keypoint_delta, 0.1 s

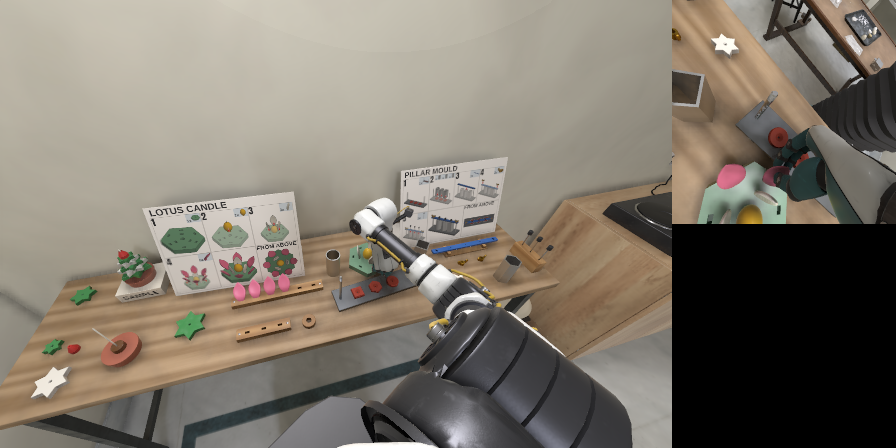R 145 669 527, -18 92 36, 42 40 -81, 2, tips 14 38 124, 24 55 125, 6 55 125, -10 43 56, -22 42 51. Base. Head -42 42. Camera 728, 0 67 74, 100 0 0

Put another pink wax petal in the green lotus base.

R500501501498498503502501495t500497500i500503500m500503500r500499501l500500500 B500500500 E501500
